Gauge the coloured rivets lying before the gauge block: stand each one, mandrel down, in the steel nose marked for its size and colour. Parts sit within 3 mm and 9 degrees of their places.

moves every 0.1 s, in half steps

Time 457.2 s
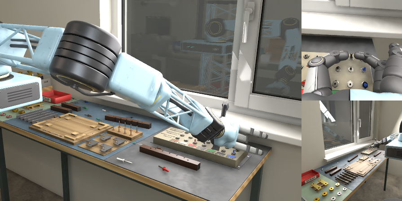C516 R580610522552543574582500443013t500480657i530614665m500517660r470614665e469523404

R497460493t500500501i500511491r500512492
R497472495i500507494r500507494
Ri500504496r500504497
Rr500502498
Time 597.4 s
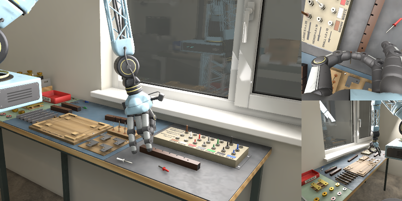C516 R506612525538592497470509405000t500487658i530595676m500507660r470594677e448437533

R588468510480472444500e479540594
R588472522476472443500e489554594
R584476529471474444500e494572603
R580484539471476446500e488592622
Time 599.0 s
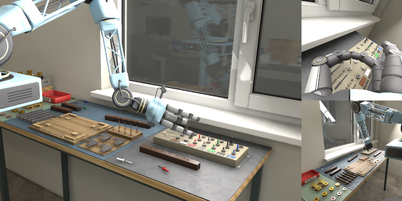C516 R540606545595533497505479402000t500487658i530595676m500507660r470594677e442477579

R484516497
R496512499
R504510499
R504508499
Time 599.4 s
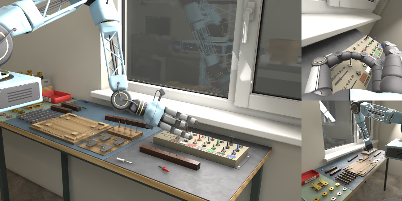C516 R539609544594533497505479402000t500487658i530595676m500507660r470594677e443479580

R504508499
R502508498
R500508498
R498506498
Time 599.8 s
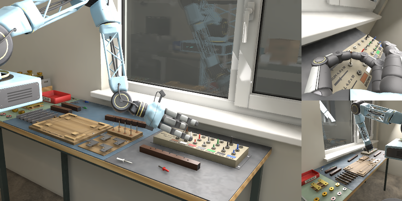C516 R539610544594533497505479402000t500487658i530595676m500507660r470594677e444480580

R492502497
R489502494
R487502492
R489500492
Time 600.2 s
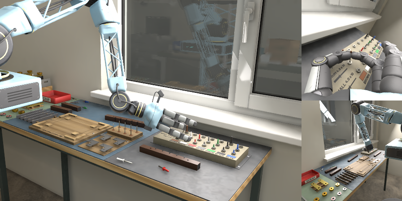C516 R538610544594533498505479402000t500487658i530595676m500507660r470594677e443480580

R487502492
R489502492
R493502495
Rt500506495m500494497
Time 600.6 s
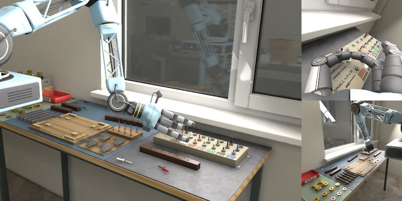C516 R536610543594533498505479402000t500486659i530595676m500507660r470594677e444480580

hold
hold
R498506498
R498512498
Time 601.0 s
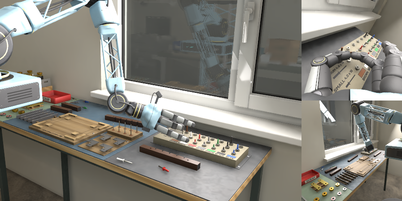C516 R536611543594533498505479402000t500486659i530595676m500507660r470594677e444481580

R498516498
R498512498
R498508498
hold
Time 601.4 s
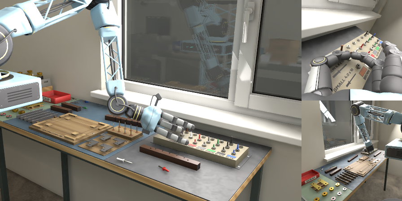C516 R536613542594533498505479402000t500485659i530595676m500507660r470594677e445483580

hold
R500502500t500504497m500497499
R500504500t500501500m500499500
Rt500499500m500501500
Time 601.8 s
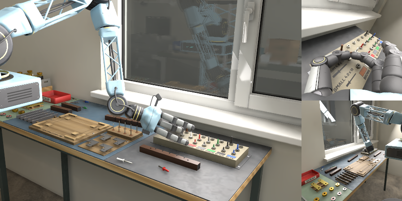C516 R536613542594533497505479402000t500485659i530595676m500507660r470594677e445483581

hold
Rt500498500m500502500
R500498500t500498500
R498490502t500495500i500502499m500505500r500502499
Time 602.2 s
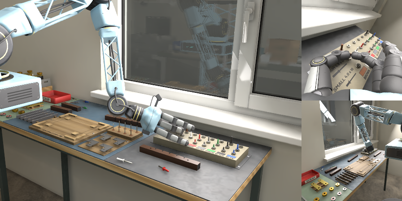C516 R536613542594533497505479402002t500483659i530595676m500509660r470594677e445484581

R495482503t500494499i500516492m500509500r500516492
R493468507t500496499i500520489r500520489
R494462509t500499499i500516490r500520487e476462500
R497472508i500511492r500515489
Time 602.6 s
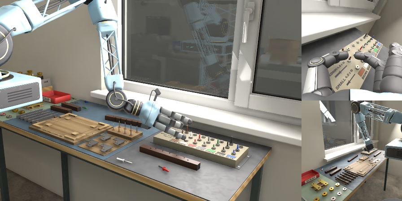C516 R534607544594533498505479402014t500479658i530614666m500517660r470615665e442478580

R498488502i500510492r500511491
Rt500501500i500509493
R500500498
Ri500503497r500504496
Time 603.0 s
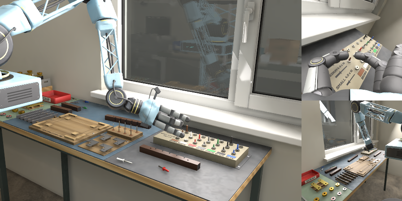C516 R534607544594533497505479402014t500480658i530623659m500517660r470621660e441477580

R497496506503506505500
R492486513508512512500i500503497
R481476529515520519500e458426484
R467472549521524528500e439404479
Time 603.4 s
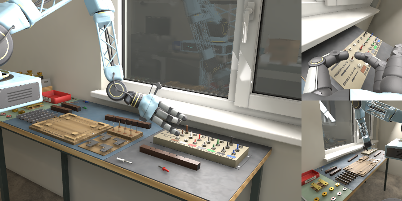C516 R532604547590542491497486401014t500480658i530622660m500517660r470622660e437469578

R453474571526524537500i500504496e435390464
R445474580531520544500e444388447
R441478583532518546500e454398441
R437478590536514549500i500503497e463408434
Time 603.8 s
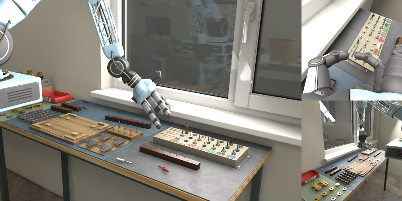C516 R520600563573568491484504401014t500480658i530622660m500517660r470622660e426448570

R432482596540512552500
R432484596543508554500i500503497
R435486592541506552500
R446490574537502545500
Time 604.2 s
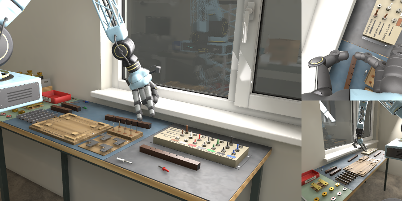C516 R506597582546588510473524407014t500480658i530621660m500517660r470622660e424435556

R455494561530500538500i500503497
R463494550529500534500
R465496549527500531500e565492422
R468498543527500529500i500503497e566500424
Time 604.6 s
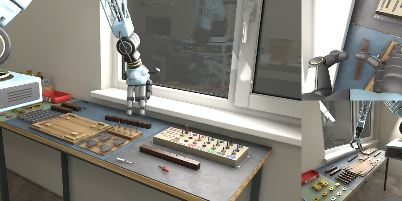C516 R498597592526593526466534412014t500480658i530620661m500517660r470622660e434431542

R470500541527500529500e562508436
R470502541527500529500i500503497e556512447
R468504541529500530500i500503497e557520455
R467508539533502532500i500503497e568530451
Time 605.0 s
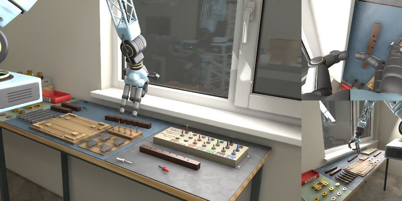C516 R490597601509590543458542420014t500480658i530618663m500517660r470622660e444433532

R477510528531504530500i500503497e567532453
R487510514524504525500e558530462
R493508507516502515500e537522476
hold
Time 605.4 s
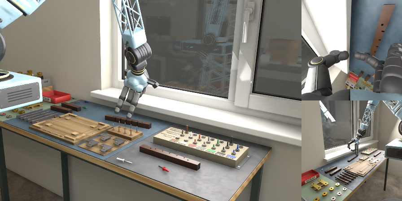C516 R487599605497583555450547427014t500480658i530616665m500517660r470622660e454438525

Ri500506495
hold
hold
R500502500503504496500i500505496e514504478
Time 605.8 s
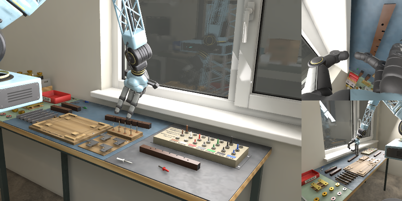C516 R488599604497583556450547428014t500480658i530618663m500517660r470622660e455439525

R496502499505508493500i500505496e525506460
R492502497505510493500i500505496
R492502497505510493500i500504496
R490504500506510491500
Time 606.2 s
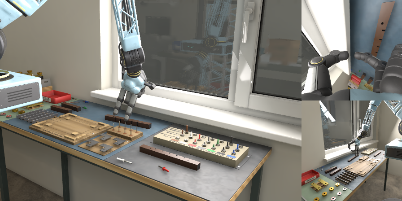C516 R486599604506581559447552433014t500480658i530622659m500517660r470622660e457439520

R492504499506512489500i500503497
R494502497508514487500
R491504496509516485500i500505496
R491504496511518484500
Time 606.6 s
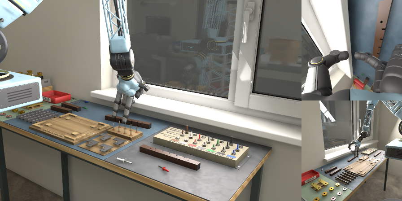C516 R485600604518576562446561441014t500480658i530624658m500517660r470622660e450437532

R492502497506514489500i500502498
R498500498503508494500
R500500498
hold
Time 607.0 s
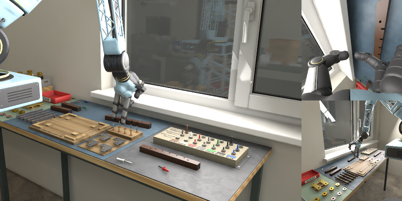C516 R485600603524574563446564446014t500480658i530625657m500517660r470622660e446438539

hold
hold
R500508502
R500516502
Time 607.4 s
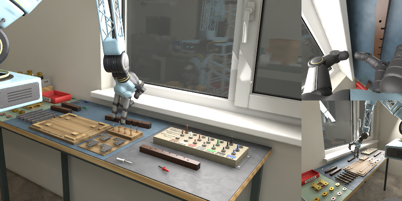C516 R484601603524574563446564446014t500480658i530625657m500517660r470622660e446438539

R498520502
R498518500
R498516500
R500514500
